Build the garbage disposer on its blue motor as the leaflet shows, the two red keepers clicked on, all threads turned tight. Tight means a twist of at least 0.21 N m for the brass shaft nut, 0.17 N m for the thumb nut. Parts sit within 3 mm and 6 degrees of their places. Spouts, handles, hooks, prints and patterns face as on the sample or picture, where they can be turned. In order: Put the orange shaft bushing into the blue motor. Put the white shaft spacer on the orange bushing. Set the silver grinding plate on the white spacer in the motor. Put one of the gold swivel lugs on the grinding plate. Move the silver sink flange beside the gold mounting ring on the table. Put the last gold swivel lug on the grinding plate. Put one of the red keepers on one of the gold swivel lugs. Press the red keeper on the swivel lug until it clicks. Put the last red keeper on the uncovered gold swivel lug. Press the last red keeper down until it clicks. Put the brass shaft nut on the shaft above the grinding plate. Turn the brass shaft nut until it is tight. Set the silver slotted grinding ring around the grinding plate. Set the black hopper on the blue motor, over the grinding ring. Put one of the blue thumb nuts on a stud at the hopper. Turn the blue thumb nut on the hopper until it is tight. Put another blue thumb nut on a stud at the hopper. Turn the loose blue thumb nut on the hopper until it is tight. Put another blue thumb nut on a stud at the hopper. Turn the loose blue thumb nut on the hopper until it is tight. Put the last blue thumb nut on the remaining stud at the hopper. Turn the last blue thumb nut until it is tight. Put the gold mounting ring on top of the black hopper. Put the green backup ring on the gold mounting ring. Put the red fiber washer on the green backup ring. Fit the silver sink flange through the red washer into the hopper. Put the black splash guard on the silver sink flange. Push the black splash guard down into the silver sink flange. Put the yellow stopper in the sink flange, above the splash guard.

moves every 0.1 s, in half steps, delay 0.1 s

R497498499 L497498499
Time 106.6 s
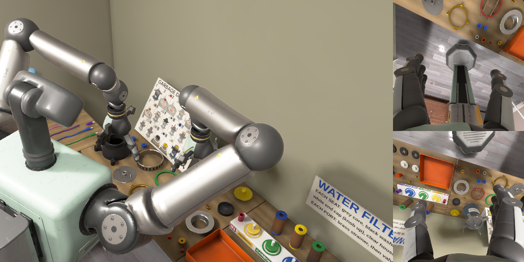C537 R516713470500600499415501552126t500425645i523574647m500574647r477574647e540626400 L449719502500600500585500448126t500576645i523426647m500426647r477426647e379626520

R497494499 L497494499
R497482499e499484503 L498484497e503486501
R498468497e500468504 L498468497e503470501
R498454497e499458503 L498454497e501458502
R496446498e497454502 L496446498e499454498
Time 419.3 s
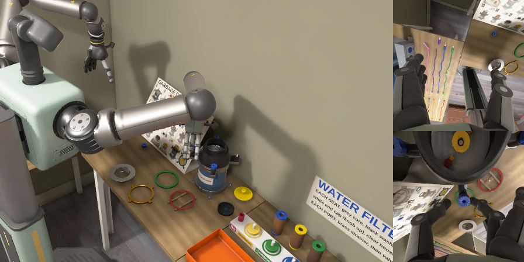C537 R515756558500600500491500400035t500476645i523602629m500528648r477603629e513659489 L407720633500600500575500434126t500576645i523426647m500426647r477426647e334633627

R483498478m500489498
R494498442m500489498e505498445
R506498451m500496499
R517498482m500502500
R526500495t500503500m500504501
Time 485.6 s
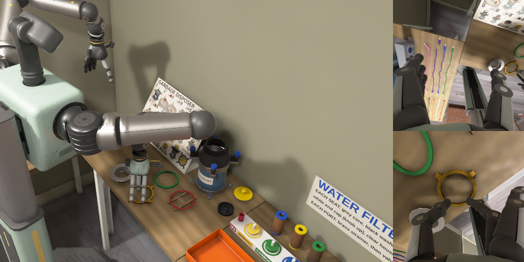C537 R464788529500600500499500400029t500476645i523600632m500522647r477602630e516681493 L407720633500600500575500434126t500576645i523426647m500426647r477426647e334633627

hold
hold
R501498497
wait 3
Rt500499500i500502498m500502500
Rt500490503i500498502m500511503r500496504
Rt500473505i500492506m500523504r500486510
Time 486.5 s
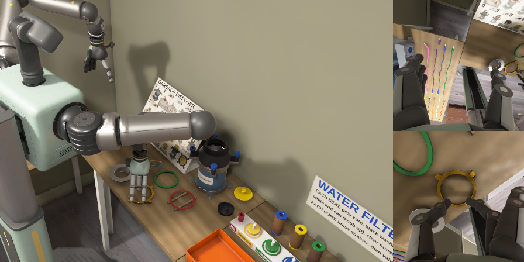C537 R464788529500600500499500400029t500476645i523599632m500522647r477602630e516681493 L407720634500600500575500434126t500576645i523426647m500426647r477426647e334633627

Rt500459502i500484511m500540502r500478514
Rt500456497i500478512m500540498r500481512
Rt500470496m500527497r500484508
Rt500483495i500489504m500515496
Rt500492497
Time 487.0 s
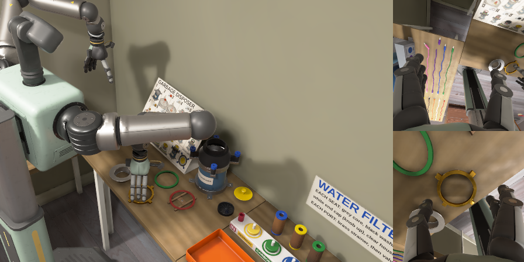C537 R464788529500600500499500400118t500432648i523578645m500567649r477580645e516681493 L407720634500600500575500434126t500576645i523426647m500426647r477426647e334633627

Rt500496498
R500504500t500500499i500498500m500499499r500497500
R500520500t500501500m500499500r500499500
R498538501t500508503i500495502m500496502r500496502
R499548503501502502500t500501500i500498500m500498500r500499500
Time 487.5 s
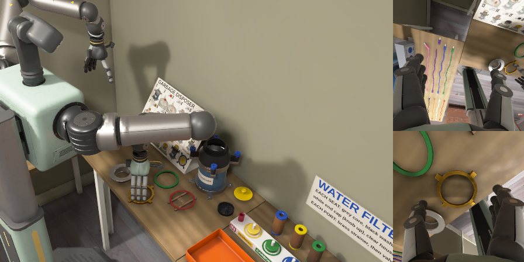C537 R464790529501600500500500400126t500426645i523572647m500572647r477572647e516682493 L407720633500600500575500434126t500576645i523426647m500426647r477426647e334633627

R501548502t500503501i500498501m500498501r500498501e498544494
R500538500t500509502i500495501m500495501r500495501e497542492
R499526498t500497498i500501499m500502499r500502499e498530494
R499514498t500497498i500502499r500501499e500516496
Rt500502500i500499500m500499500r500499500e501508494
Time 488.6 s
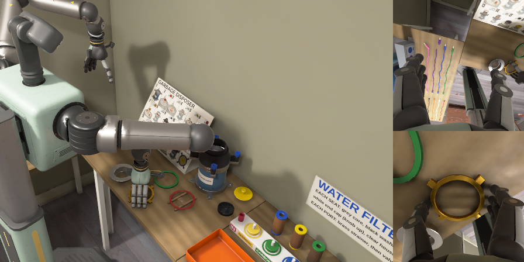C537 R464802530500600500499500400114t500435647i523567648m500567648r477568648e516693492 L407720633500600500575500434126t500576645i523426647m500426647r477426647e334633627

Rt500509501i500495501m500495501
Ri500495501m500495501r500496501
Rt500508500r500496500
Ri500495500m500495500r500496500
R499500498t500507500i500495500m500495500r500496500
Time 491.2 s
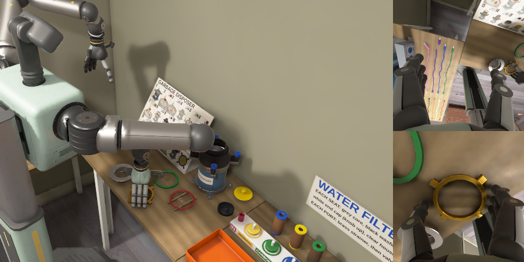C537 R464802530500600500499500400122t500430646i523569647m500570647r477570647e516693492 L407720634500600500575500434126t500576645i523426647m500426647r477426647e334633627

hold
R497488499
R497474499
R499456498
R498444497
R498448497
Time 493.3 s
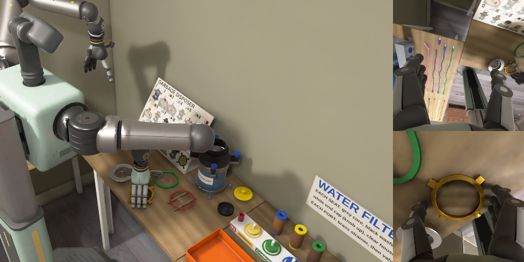C537 R464802529500600500499500400123t500429645i523570646m500570647r477570647e516693491 L407720634500600500575500434126t500576645i523426647m500426647r477426647e334633626

hold
R500498500
Rt500502500i500497501m500498500r500499500
Rt500505500i500494501m500495500r500495500
Rt500508500i500490501m500492500r500492500
Rt500510500i500489500m500490500r500490500
Rt500509500i500489500m500489500r500489500
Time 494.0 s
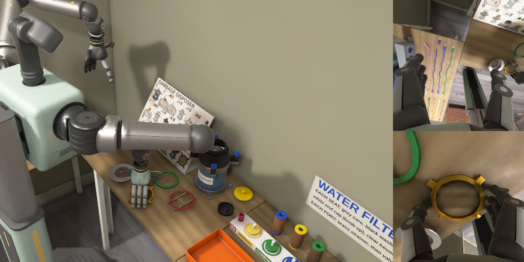C537 R464802529500600500499500400114t500433645i523566647m500565647r477565647e516693491 L407720633500600500575500434126t500576645i523426647m500426647r477426647e334633627

Rt500507500i500489500m500489500r500489500
Rt500502500i500489500m500500499r500489500
Rt500499501i500500501m500498500r500502500
Rt500506502i500501501m500496501r500502501
Rt500512503i500501501m500493502r500500501
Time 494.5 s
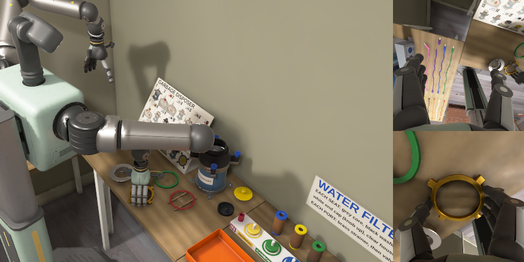C537 R464802529500600500499500400103t500438645i523554647m500558646r477554647e516693491 L407720633500600500575500434126t500576645i523426647m500426647r477426647e334633627

Rt500511502r500496501
R498502497500500500500t500514501i500494500m500488501r500491500
Rt500512500
hold
Rt500513500r500494500
R499498498i500496500
R499484498
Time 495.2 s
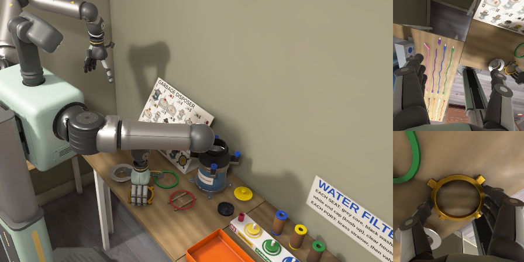C537 R464802529500600500499500400099t500440646i523553647m500557647r477554647e516693492 L407720633500600500575500434126t500576645i523426647m500426647r477426647e334633627

R499466498
R507440500
R518420502
R537412509
R552414514
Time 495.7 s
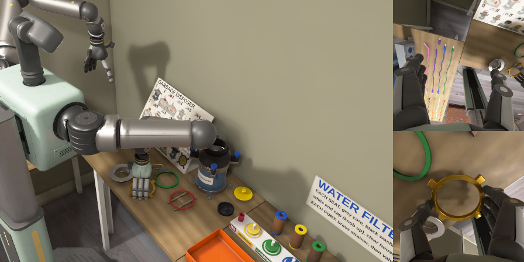C537 R466790530500600500499500400099t500440645i523553647m500557647r477554647e517686488 L407720634500600500575500434126t500576645i523426647m500426647r477426647e334633627

R561416518e497442454
R562420519e496448457
R560418519500502500500e492444465
R554414517499504498500e490434473
R550412518499504498500e485428481
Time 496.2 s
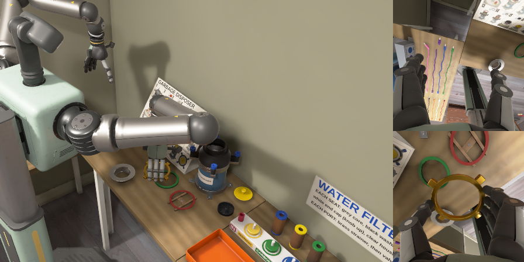C537 R482768534500600500498500400099t500440645i523553647m500557647r477554647e516670475 L407720633500600500575500434126t500576645i523426647m500426647r477426647e334633627

R552410519500504500500e482436483
R561418520500504500500e481440489
R572430523e484454498
R583446525499504498500e491472508
R588462526500504500500e496486517
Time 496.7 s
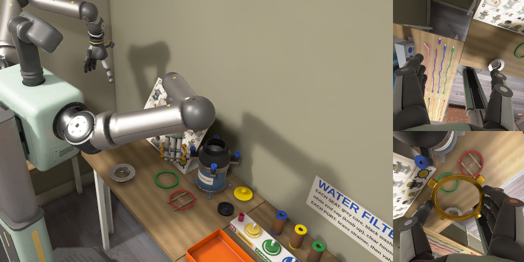C537 R499746540500600500494500400099t500440645i523553647m500557647r477554647e511654471 L407720633500600500575500434126t500576645i523426647m500426647r477426647e334633627

R594474527502504499500e498490523
R598482527
R597490525499502498500
R597494525499502498500
R583502522
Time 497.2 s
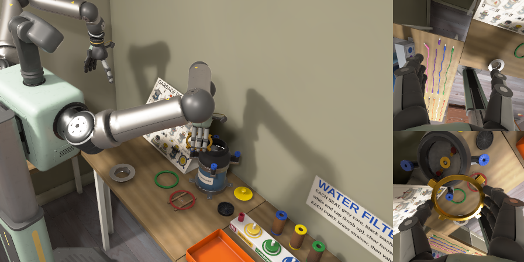C537 R525740548499600500491500400099t500440645i523553647m500557647r477554647e511652477 L407720633500600500575500434126t500576645i523426647m500426647r477426647e334633627

R566508517
R539512508
R517514504
R503510501
hold
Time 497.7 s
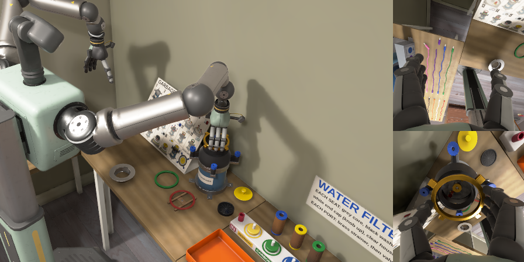C537 R540742552500600499491499400099t500440645i523553647m500557647r477554647e511653486 L407720634500600500575500434126t500576645i523426647m500426647r477426647e334633627

hold
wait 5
R497496499
hold
hold
hold
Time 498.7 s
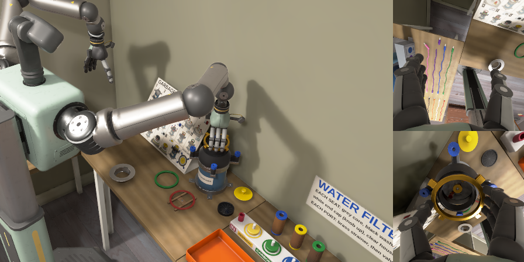C537 R540743552500600500491500400099t500440645i523553647m500557647r477554647e511654486 L407720633500600500575500434126t500576645i523426647m500426647r477426647e334633627

R497500499
R497504499
R497508499
R498508501
R498508501503500501500
R497506499
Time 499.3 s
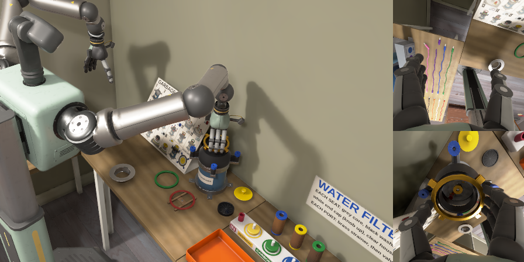C537 R540745552500600500491500400099t500440645i523553647m500557647r477554647e512654486 L407720633500600500575500434126t500576645i523426647m500426647r477426647e334633627

R496508498500500500500
R497508499
R497508499
R497508499
R499508498
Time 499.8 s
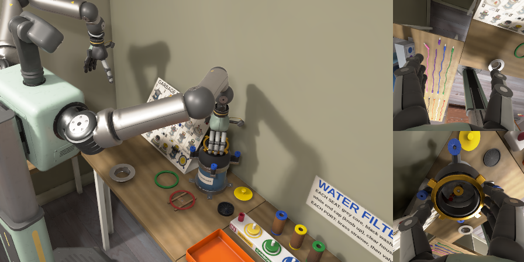C537 R540747553500600500491500400099t500440645i523553647m500557647r477554647e512656486 L407720633500600500575500434126t500576645i523426647m500426647r477426647e334633627

R499506498
R497506499
R496508498
R496508498
R497508499
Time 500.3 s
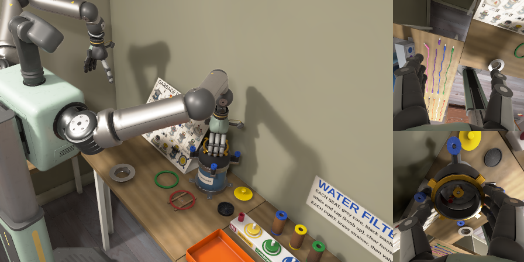C537 R540750552500600500491500400099t500440645i523553647m500557647r477554647e513657486 L407720633500600500575500434126t500576645i523426647m500426647r477426647e334633627

R497506499
hold
hold
R497498499
hold
hold
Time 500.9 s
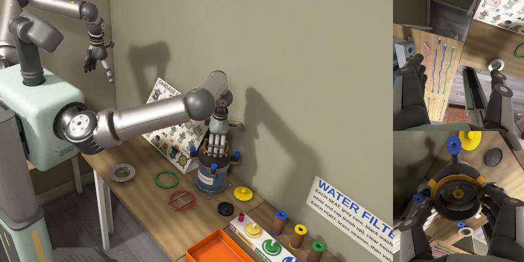C537 R540751553500600500491500400099t500440645i523553647m500557647r477554647e513658487 L407720633500600500575500434126t500576645i523426647m500426647r477426647e334633627

hold
R497498499500500500500
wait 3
Rt500509501i500498500m500493500r500496500
Rt500503500i500499500m500498500r500499500
Rt500499500i500501500m500501500r500501500
hold
Rt500499500i500501500m500501500r500501500
Ri500502500m500501500r500501500
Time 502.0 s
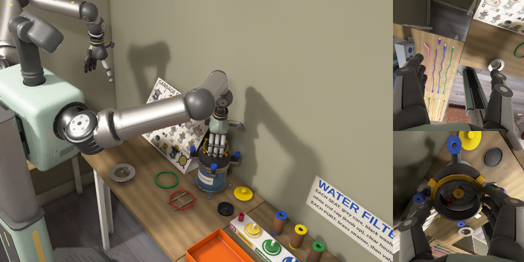C537 R540751553500600500491500400103t500438645i523555647m500559646r477555647e513658487 L407720633500600500575500434126t500576645i523426647m500426647r477426647e334633627

Rt500497500i500504500m500503500r500504500
Rt500493500i500509500m500506500r500508500
Rt500492500i500511500m500509500r500511500
Ri500509500r500510500
hold
Ri500502500r500502500
Rm500499500
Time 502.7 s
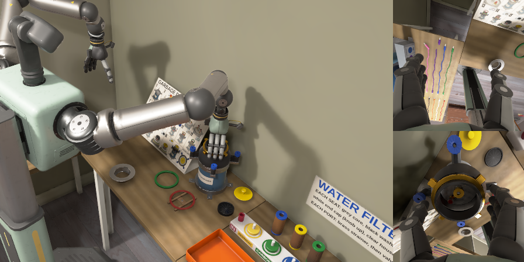C537 R540751553500600500491500400121t500430645i523568647m500569646r477568647e513658487 L407720633500600500575500434126t500576645i523426647m500426647r477426647e334633627

hold
Rt500501500
Rt500501500
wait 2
R498484497t500498500i500502500m500502500r500501500
R495466496502504499500
R477448498502514499500i500501500r500501500
R458438498500524500500
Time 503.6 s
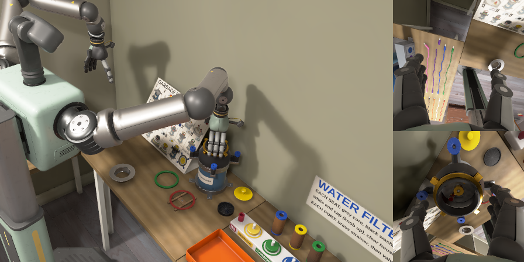C537 R539747553500600500488500401123t500429645i523570647m500569646r477569647e512656486 L407720634500600500575500434126t500576645i523426647m500426647r477426647e334633627

R438428500498530501500e483456492
R420428502498536501500e475442495
R407438503498538501500e473444496
R398458504498538501500e475450497
R398490504498538501500e486472504
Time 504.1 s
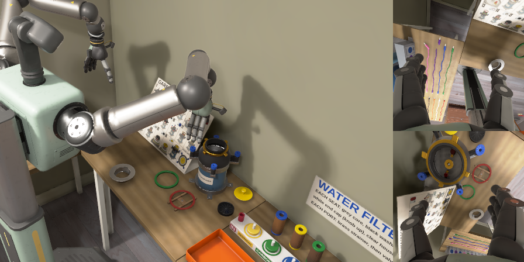C537 R517729553501600500455500411123t500429645i523570647m500570646r477569647e506642481 L407720633500600500575500434126t500576645i523426647m500426647r477426647e334633626

R396518505499538503500e499498513
R408550505499540503500e510520520
R424572504499540503500e514530529
R440590503499538503500e520544535
R454596503499538503500e524558534
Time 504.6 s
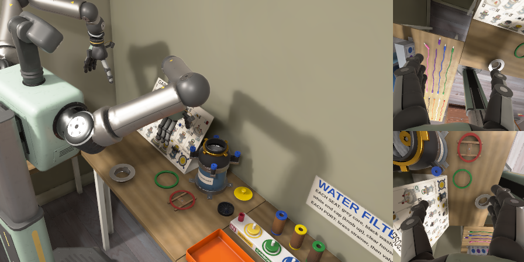C537 R496741555500600499429500430123t500429645i523570647m500570646r477569647e507644485 L407720634500600500575500434126t500576645i523426647m500426647r477426647e334633627

R468602502501540502500e521562536
R476606499501540502500
R488606496501538502500
R495606496500538500500
R500602496500536500500
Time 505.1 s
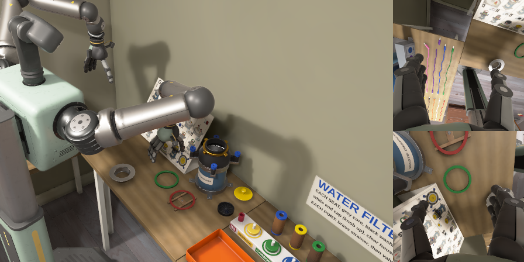C537 R490769555499600499409499460123t500429645i523570647m500570646r477569647e513660493 L407720634500600500575500434126t500576645i523426647m500426647r477426647e334633627

R501596497501534502500
R501572497501524502500e507562510
R499548498502514499500e505546504
R499522498502506499500
hold
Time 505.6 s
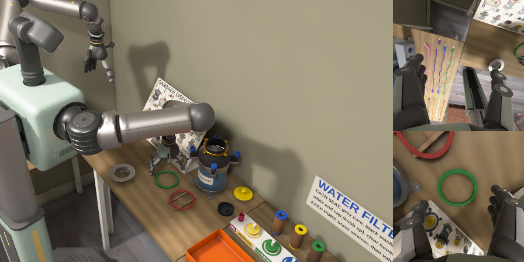C537 R490789555498600500402498481123t500429645i523570647m500570646r477569647e515676497 L407720634500600500575500434126t500576645i523426647m500426647r477426647e334633627

hold
R499498498
hold
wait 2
R499510498
R498522497
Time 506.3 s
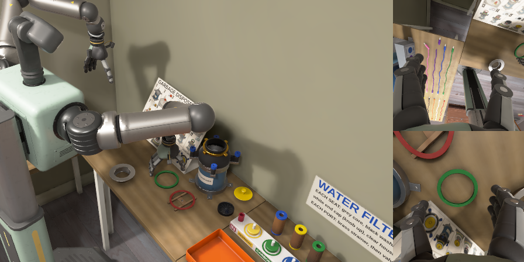C537 R490790555498600500402498481123t500429645i523570647m500570646r477569647e515677497 L407720634500600500575500434126t500576645i523426647m500426647r477426647e334633626

R498536497
R499544498
R499540498
R501530497
R499522498
